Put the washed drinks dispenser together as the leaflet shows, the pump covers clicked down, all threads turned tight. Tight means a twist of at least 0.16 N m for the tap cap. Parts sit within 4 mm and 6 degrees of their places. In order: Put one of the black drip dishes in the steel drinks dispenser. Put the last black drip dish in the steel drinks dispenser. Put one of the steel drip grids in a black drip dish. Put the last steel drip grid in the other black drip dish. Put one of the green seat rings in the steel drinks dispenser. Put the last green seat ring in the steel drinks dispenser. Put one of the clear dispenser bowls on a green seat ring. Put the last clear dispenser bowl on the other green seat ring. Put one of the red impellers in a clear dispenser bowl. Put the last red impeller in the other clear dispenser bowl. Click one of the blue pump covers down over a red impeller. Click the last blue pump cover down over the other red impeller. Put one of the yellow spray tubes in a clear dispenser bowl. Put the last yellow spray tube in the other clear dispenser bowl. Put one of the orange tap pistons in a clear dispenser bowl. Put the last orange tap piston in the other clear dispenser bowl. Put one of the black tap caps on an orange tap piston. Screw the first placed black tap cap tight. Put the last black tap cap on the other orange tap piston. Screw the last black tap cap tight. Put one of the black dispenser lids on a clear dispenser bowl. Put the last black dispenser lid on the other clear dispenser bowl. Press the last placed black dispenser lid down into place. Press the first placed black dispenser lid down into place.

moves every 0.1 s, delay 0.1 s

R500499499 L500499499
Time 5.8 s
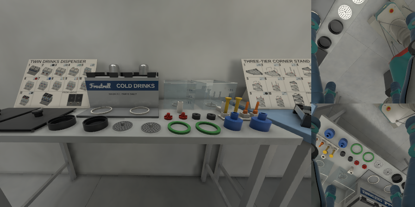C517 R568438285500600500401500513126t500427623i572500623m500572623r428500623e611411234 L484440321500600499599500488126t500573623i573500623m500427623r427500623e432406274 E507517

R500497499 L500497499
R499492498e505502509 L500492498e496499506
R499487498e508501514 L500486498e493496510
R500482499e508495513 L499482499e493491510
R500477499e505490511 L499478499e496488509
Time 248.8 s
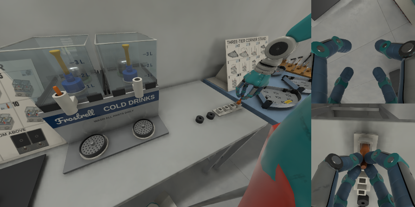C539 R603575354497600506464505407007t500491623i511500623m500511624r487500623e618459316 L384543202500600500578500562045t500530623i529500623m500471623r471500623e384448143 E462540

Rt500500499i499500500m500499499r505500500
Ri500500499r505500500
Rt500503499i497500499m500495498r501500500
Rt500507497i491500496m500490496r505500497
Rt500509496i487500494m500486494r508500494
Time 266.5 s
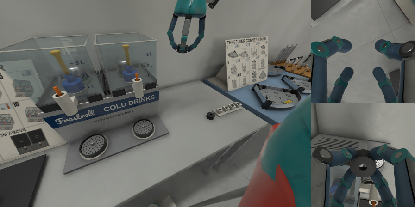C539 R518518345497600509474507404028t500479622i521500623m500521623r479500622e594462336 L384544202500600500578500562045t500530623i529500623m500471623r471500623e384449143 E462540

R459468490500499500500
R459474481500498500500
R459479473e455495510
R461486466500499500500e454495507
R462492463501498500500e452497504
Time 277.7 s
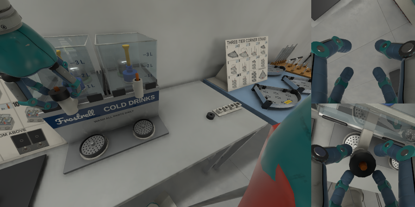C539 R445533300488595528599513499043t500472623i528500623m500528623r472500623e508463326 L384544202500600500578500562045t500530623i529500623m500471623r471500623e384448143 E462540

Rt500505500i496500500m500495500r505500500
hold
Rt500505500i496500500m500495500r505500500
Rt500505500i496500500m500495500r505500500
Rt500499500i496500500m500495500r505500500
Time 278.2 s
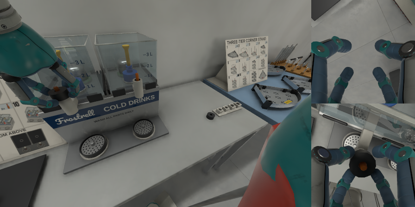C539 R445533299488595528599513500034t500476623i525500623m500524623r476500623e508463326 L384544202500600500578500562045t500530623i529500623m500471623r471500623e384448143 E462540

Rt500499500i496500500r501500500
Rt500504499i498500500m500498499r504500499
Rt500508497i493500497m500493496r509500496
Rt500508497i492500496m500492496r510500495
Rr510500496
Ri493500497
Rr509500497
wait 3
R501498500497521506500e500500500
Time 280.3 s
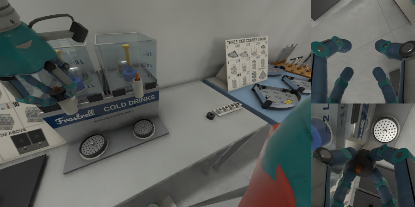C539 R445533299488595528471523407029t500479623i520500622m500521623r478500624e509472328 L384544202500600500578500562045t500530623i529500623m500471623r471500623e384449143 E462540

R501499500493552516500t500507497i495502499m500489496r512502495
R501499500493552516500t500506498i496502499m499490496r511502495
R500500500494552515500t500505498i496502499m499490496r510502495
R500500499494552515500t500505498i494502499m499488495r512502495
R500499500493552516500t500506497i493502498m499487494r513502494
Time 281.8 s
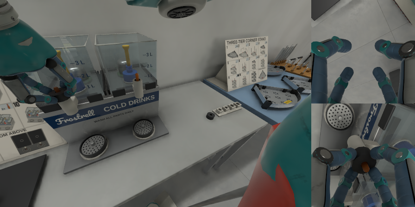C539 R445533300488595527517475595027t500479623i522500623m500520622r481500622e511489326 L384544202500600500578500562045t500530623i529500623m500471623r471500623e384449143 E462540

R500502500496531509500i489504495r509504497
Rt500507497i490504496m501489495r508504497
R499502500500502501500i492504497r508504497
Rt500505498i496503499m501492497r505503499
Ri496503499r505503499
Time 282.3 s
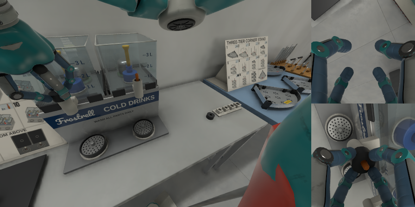C539 R445532300488595528554483582027t500478623i519500621m500519622r481500621e511495324 L384544202500600500578500562045t500530623i529500623m500471623r471500623e384449143 E462540

Rt500504498i497502499m500494497r503502499
R500502500t500502500i499501500m500498500r501501500
R500500500t500499500i501500500m500501500r499500500
Rt500498500i502500500m500502500r498500500
Rt500497500i504500500m500503500r497500500
R500502499t500496500i505500501m500504500r496500500
R500504499501496499500t500496500i508500502m500506501r494500501
R500503499503479494500i509500502m500505501
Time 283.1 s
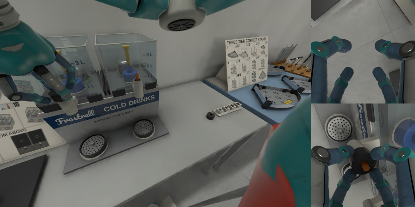C539 R445533300488595528553483583036t500474624i523500622m500523622r477500622e511495324 L384544202500600500578500562045t500530623i529500623m500471623r471500623e384449143 E462540

R500500499505460488500i507500501e499483506
R500498499506451486500i502500501m500502501r498500501
R501498500507450485500i499500500m500502500
R501499500507450485500
R501499499506450485500
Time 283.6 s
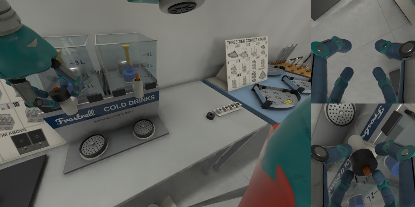C539 R445534300488595528477470592042t500472624i529500623m500528623r472500623e511487326 L384544202500600500578500562045t500530623i529500623m500471623r471500623e384449143 E462540

R501499499506450485500e498481503
R500498500507450486500
R500498500507450486500
R501499499506450485500
R501499500507449485500
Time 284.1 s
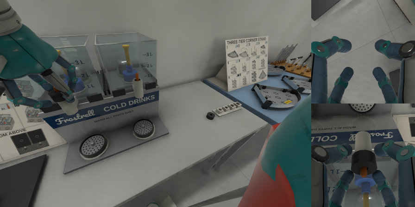C539 R445534300488595528407479531043t500472624i528500623m500528623r472500623e510478328 L384544202500600500578500562045t500530623i529500623m500471623r471500623e384449143 E462540

R501499500507450485500
R500499499507450485500
R500498499506450485500e499485500
R500498500506450486500
R501499500507450486500
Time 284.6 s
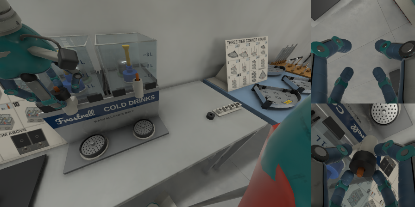C539 R445534300488595528419507442043t500472624i528500623m500528623r472500623e509471327 L384544202500600500578500562045t500530623i529500623m500471623r471500623e384449143 E462540

R501499499507449485500
R501498499507449485500
R500499500507450485500
R501499500507450486500
R501499499506450485500
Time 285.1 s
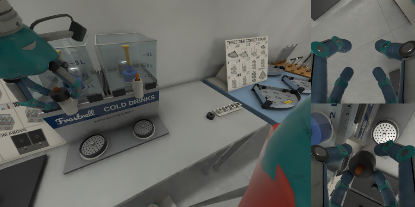C539 R445534300488595528503529404043t500472624i528500623m500528623r472500623e508465327 L384544202500600500578500562045t500530623i529500623m500471623r471500623e384449143 E462540

R500498499506450485500e499488498
R500499499507449486500
R500498500507449486500
R501499500507450485500
R501498500507450485500
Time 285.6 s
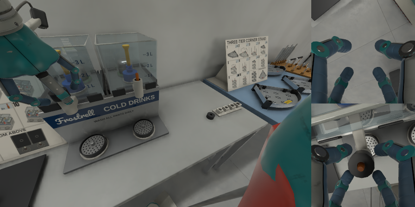C539 R445534300488595528584525452043t500472624i528500623m500528623r472500623e507460326 L384544202500600500578500562045t500530623i529500623m500471623r471500623e384449143 E462540

R501499499507450486500
R500499499506453487500
R500498500504470491500
hold
R501499499
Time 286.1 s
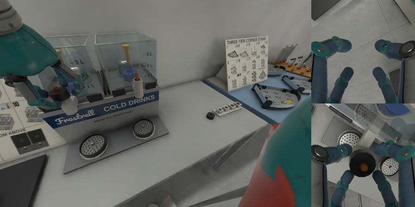C539 R445533300488595528597506523043t500472624i528500623m500528623r472500623e507457325 L384544202500600500578500562045t500530623i529500623m500471623r471500623e384448143 E462540

R501499499500500500500t500505500i496500500m500496500r504500500
Rt500506500i495500500m500495500r505500500
Rt500506500i495500500r505500500
Rt500501499i495500500m500495500r505500500
Rt500500499i495500500m500495500r505500500
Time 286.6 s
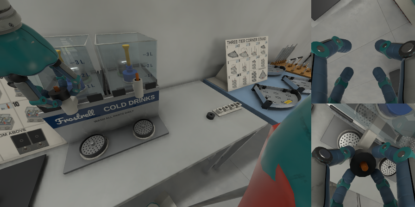C539 R445533299488595528597506523034t500476624i524500623m500524623r476500623e507457325 L384544202500600500578500562045t500530623i529500623m500471623r471500623e384448143 E462540

Rt500502499i497500500m500497500r501500500
Rt500507498i495500498m500496498r506500497
Rt500510497i490500495m500492496r511500495
hold
Rt500507498i493500497m500495498r508500497
hold
Rt500508497i492500497m500494497r509500496
Rt500507497i493500497m500495498r508500497
R501499500499503501500
R501499500497521506500t500508497i492500497m500494498r509500497e500500500
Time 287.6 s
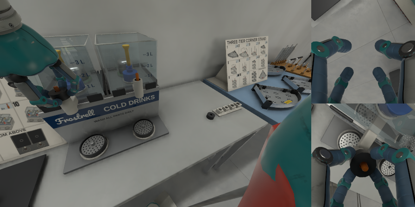C539 R445534299488595528597506522030t500477623i522500623m500520622r478500623e507457325 L384544202500600500578500562045t500530623i529500623m500471623r471500623e384448143 E462540

R501499500495541512500i490500496m500492497r510500496
R501499500494550515500t500509496r512500495
R501498500493552515500i490500496
R501498500493552515500i492500497m500494498r511500496
R501499500494552515500t500508497i494500498m500495499r509500497
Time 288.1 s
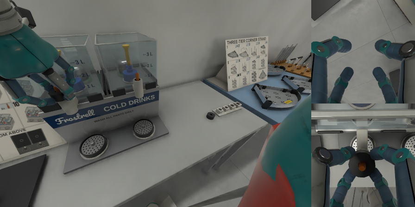C539 R445534299488595528586524455029t500477623i521500622m500520622r478500623e507460325 L384544202500600500578500562045t500530623i529500623m500471623r471500623e384448143 E462540

R501499500494552516500e500507501
R501499500494552516500i494500498m500494498r511500495
R500499500494551515500t500509496i493500497m499493497r512500494
R500500500493552515500t500509496m499491497r513500494
R501499500494552516500i494500498m499491497e503509503
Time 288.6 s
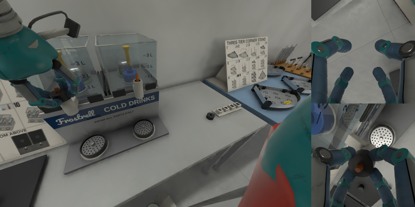C539 R445534299489595528495528404029t500478623i519500621m500520622r477500623e508466327 L384544202500600500578500562045t500530623i529500623m500471623r471500623e384449143 E462540

R501499500494552516500m499491497
R501500500494552515500i494500499m499490496r513500494
R501500500493552515500m499489496
R501500500493552516500m498489495
R501500500494552516500m498489495r514500494e502511501
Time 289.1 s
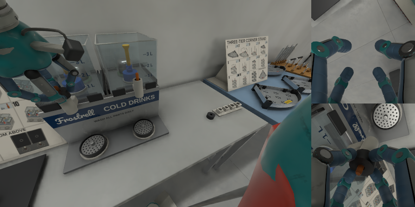C539 R445533299489595528419507442029t500480622i519500621m500521623r478500623e509470327 L384543202500600500578500562045t500530623i529500623m500471623r471500623e384448143 E462540

R501501500494552515500t500506498i494501499m498488495r514501494
R501501500493552516500i493501499m498488495r514501494
R501501500493552516500i492501498m498488495r513501494
R501501500494552515500i492501497m498488495r513501494
R500501500494552515500i491502497m498488495r512502495e502515499
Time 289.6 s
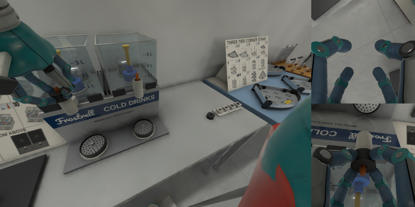C539 R445533299488595527408479534028t500480622i521500623m500522623r479500623e510477328 L384544202500600500578500562045t500530623i529500623m500471623r471500623e384449143 E462540

R500501500494552516500t500505499i490502496m498488495r512502495
R500501501494552516500i490502496m498488495r512502495
R500502500493552516500i490502496m498489495r511502495
R500502501493551516500i490502496m499494497r511502495e503519497
R500503500494548514500i490502496m499494498r510502496
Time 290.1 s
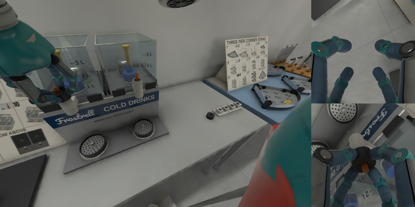C539 R445533299488595528484471594025t500480622i521500623m500518621r481500622e510486327 L384544202500600500578500562045t500530623i529500623m500471623r471500623e384449143 E462540

R500503501496531509500i490502496m499494498r509502496
R500503501i490502496m499494498r509502497
Rt500507497i492502496m499495498r509502496
R500503501500500500500i492502497m499494498r509502497
Ri493502497m499494498r509502497
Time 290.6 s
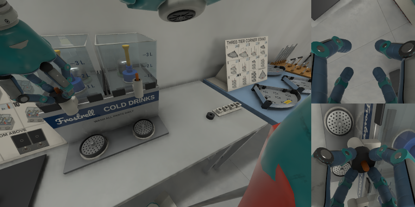C539 R445533299488595528531477592025t500479623i519500622m500518621r481500621e511491325 L384544202500600500578500562045t500530623i529500623m500471623r471500623e384449143 E462540

Ri494502497m499494498r509502497
Ri494502498m499494498r509502497
Ri494502498m499494498r509502497
Ri494502498m499494498r509502497
Ri494502498m499494498r509502497
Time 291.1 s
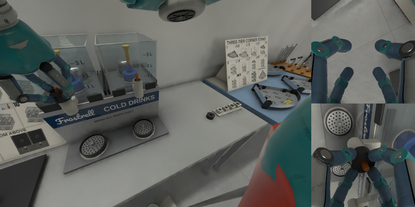C539 R445533299488595528532477592025t500479623i518500621m500518621r481500621e511491325 L384544202500600500578500562045t500530623i529500623m500471623r471500623e384449143 E462540

Rt500505498i496501499m499496499r507501498
R499502501t500502499i498500499m500499499r502500499
R499501501t500499500i501500500m500501500r499500500
R500501501t500498500i502500500m500502500r498500500
Rt500497500i504500500m500504500r497500500
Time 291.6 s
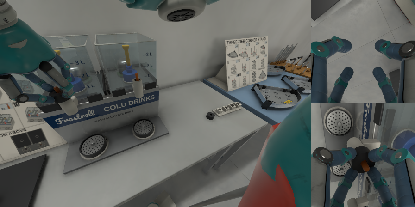C539 R445532300488595528532477592026t500478623i519500621m500518621r480500621e511491325 L384544202500600500578500562045t500530623i529500623m500471623r471500623e384449143 E462540

R500503499t500496500i505500501m500505501r496500501
R499505499500496499500t500495500i509500502m500509502r493500501
R499504499503478494500i510500502m500511503r495500501
R500504500505459488500i507500502m500512504r496500501
R500503501506449485500i502500501m500511504e499481505
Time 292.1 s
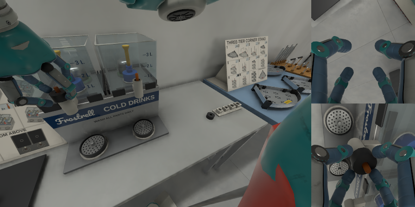C539 R445534299488595528511473596040t500472623i528500622m500526622r474500622e511489326 L384544202500600500578500562045t500530623i529500623m500471623r471500623e384449143 E462540

R500499500507447485500m500502501
R501497499507448485500m500498500
R501498499507448485500
R500499500506448485500
R500499500507448484500
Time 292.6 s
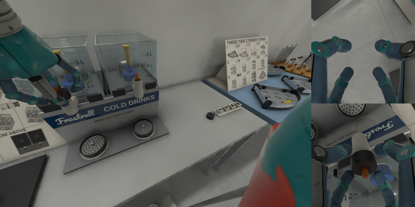C539 R445534299488595528429472564045t500472623i529500623m500530624r472500623e510481327 L384544202500600500578500562045t500530623i529500623m500471623r471500623e384449143 E462540

R500498499507448485500e497482500
R500498499507448485500
R501499500507448485500
R501499500507448485500
R501499500507448485500
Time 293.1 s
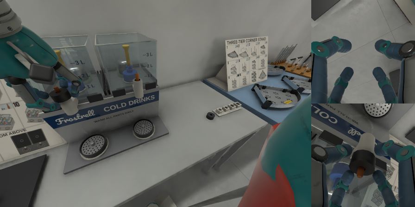C539 R445534299488595528404496473044t500472623i529500623m500529624r472500623e509472327 L384544202500600500578500562045t500530623i529500623m500471623r471500623e384449143 E462540

R500498499507448484500
R500499499507449485500
R501499499507449485500
R501499500507448485500
R501498500507448485500e499486498
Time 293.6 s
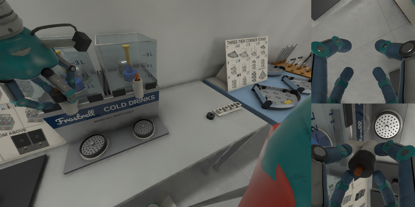C539 R445534299488595528469523408044t500472623i529500623m500529624r472500623e508467327 L384544202500600500578500562045t500530623i529500623m500471623r471500623e384449143 E462540

R501498499507448485500
R500498499507448485500
R500499500507448484500
R501499500507448484500
R500499499506448485500
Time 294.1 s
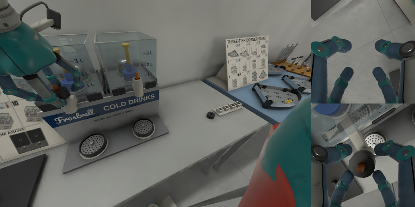C539 R445533300488595528563529429044t500472623i529500623m500529624r472500623e507460325 L384543202500600500578500562045t500530623i529500623m500471623r471500623e384448142 E462540

R501499499506448485500
R501499500507448485500e498490497
R500498500506452487500
R500498499504470492500
R501499499502489497500
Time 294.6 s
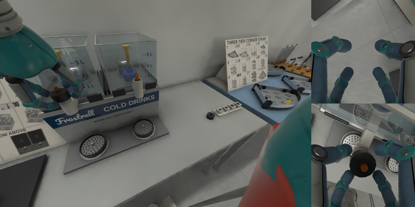C539 R445534299488595528599509514044t500472623i529500623m500529624r472500623e506457324 L384544202500600500578500562045t500530623i529500623m500471623r471500623e384449143 E462540

hold
R500499500500500500500t500504500i496500500m500495499r503500500
Rt500505500i495500500m500494499r504500500
Rt500505500i495500500m500494500r504500500
Rt500505500i495500500m500495500r504500500
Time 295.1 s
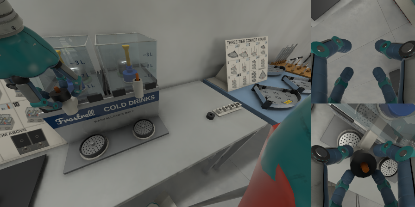C539 R445534299488595528597506524038t500475623i526500623m500526623r474500623e506456324 L384544202500600500578500562045t500530623i529500623m500471623r471500623e384449143 E462540

Rt500505500i495500500m500495500r504500500
Rt500499500i499500500m500496500r504500500
Rt500503499i495500498m500497499r503500499
Rt500507497i490500496m500492496r508500497
Rt500508497i488500495m500491496r509500496
hold
R501498499
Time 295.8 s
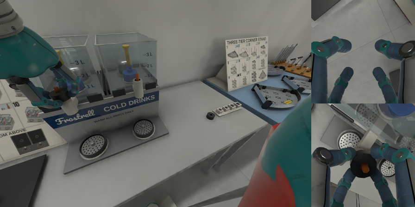C539 R445534299488595528597506524029t500478623i522500623m500520623r478500623e506457324 L384544202500600500578500562045t500530623i529500623m500471623r471500623e384449143 E462540

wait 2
R501498499497521506500
R501498499494542512500
R501498499493551515500
R501498499494552515500t500509496m500492497r509499496
R500498499494552515500e500506501
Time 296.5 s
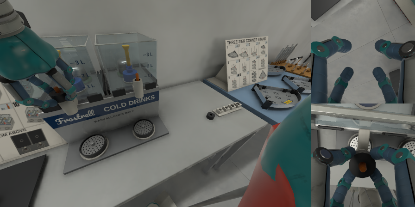C539 R445534299488595527591521466029t500477624i521500623m500520622r478500623e507459325 L384544202500600500578500562045t500530623i529500623m500471623r471500623e384449143 E462540

R500498499493551515500i491499497r509499496
R500498500493552516500i491499497r510499496
R500499500494552516500i492499497r510499496
R500499500494552516500t500511495i493499497r511499495e501507501
R500499500493552515500i494499498m500491497r512499495
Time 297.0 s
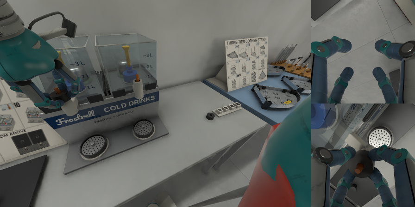C539 R445535299488595528517529406029t500477624i519500622m500520622r477500623e508464326 L384544202500600500578500562045t500530623i529500623m500471623r471500623e384449143 E462540

R500498500493552515500i494498499r512498495
R500498500494552516500t500509496i495498499m499491497r512498495
R501499500494552516500t500509496i495498499m499490496r513498494
R501499500494552516500i494498499m499490496r514498494
R501499500493552515500i494498499m499489496r513498494e503510502
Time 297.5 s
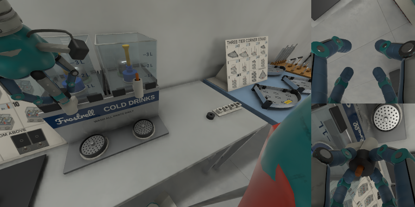C539 R445534299488595527426510433029t500479623i520500622m500521623r477500624e509469327 L384544202500600500578500562045t500530623i529500623m500471623r471500623e384448143 E462540

R500499500493552515500i494498499m498489496r513498494
R500499499494552516500i494499498m498488495r514499493
R500499499494552516500i493499498m498487494r514499493
R500499500494551516500t500506498i493499498m498487494r514499493
R500499500494552516500i493499498m498487494r513499494e502513500
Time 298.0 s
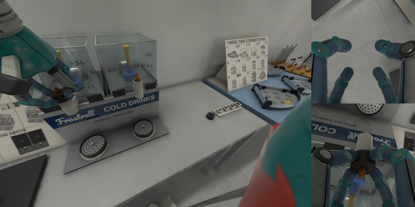C539 R445534299488595527404481523029t500481621i520500622m500523624r478500623e510476327 L384544202500600500578500562045t500530623i529500623m500471623r471500623e384449143 E462540

R500499500494552516500i493499498m498486494
R500499500493552516500t500505499i492500497m498486493
R500500500493552516500m498486493
R500500499494552516500m498485493e502518497
R500500499494551515500i490500496m498485493r510500496
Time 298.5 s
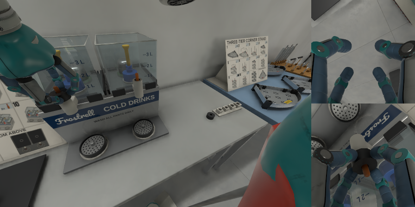C539 R445534299488595528482470594029t500481622i522500624m500523624r480500621e510486326 L384544202500600500578500562045t500530623i529500623m500471623r471500623e384448143 E462540

R500500499494548514500m498484493r509500497
R500500500496531510500i489500495m498485493
Ri488501495m498486494r508501498
Ri488501495m499486494r507501498
Ri487501495m499486494r507501498
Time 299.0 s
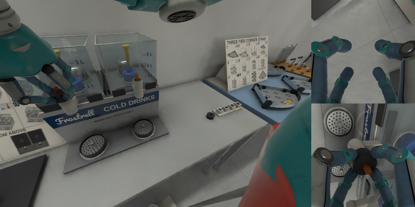C539 R445534299488595528530477593032t500479623i524500624m500524624r479500621e511491325 L384544202500600500578500562045t500530623i529500623m500471623r471500623e384448143 E462540

Rt500504499i490501496m499489496r505501499
Rt500501500i497500499m500496499r502500500
Rt500499500i501500500m500501500r499500500
R500499500t500498500i502500500m500502500r498500500
Rt500497500i503500500m500503500r497500500
R500500500t500496500i504500500m500504500r496500500
R500500499501497499500t500495500i504500499r494500501
R500500499503479494500e499489503
R500499499505459488500t500497500i501500499r497500501
R501498500506450486500r499500501
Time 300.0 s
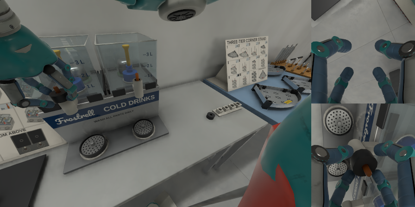C539 R445534299487595528516474595041t500473623i528500624m500528624r474500622e511489326 L384544202500600500578500562045t500530623i529500623m500471623r471500623e384448143 E462540

R501499500507449485500r499500501
R501499500507448485500
R500498499507448485500
R501498499507448485500e499483502
R501499499507449485500
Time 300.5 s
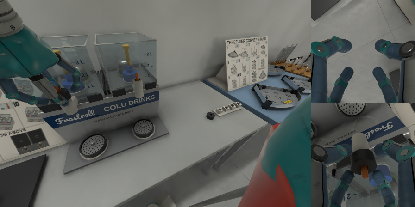C539 R445534299487595528427472562043t500472623i528500623m500528624r472500623e510480327 L384544202500600500578500562045t500530623i529500623m500471623r471500623e384448143 E462540

R500499500506449485500
R500499500506448485500
R501498500507448485500e497484499
R501499500507449485500
R501499499507448485500
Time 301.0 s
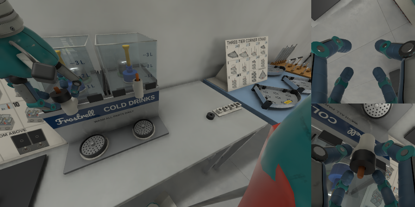C539 R445534299488595527404496472043t500472623i528500623m500528624r472500623e509472327 L384544202500600500578500562045t500530623i529500623m500471623r471500623e384449143 E462540

R500499499507448485500
R500498499506448486500
R501499500506449485500
R501499500507448485500
R500498499507448486500e496488496
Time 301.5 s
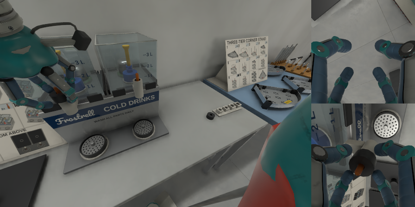C539 R445534299488596527470522407043t500472623i528500623m500528624r472500623e508466327 L384544202500600500578500562045t500530623i529500623m500471623r471500623e384449143 E462540

R500498499507448486500
R501498500507448485500
R501499500507448485500
R501499500507448485500
R500499499507448485500
